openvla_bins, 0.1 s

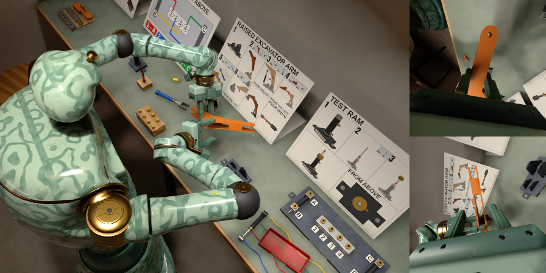R 22 -21 1263, 63 -30 71, 2 93 37, 56. L 4 -71 1375, 2 92 38, 84 -22 49, 29. Base. Camera 1267, 0 -54 -84

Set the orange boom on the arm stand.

128 128 128 128 128 128 129 128 128 128 128 128 128 0 120 122 130
